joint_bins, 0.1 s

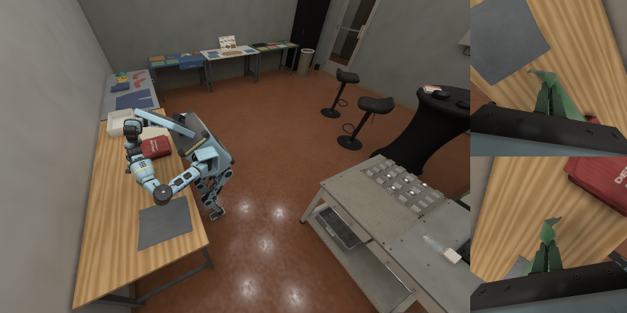R joints 125 32 -71 109 -89 107 -55, 481 -126 292, 23 -1 -97, -73 -66 -17, 5. L joints 123 31 -68 109 89 -109 117, 481 124 291, 24 0 -97, 63 -76 15, 5. Torso joints 401. Base. Camera 237 1018 1187, -33 -61 -72, -88 47 0

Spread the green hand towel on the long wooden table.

134 129 119 121 125 121 121 0 136 127 117 120 126 139 122 0 127 128 128 128
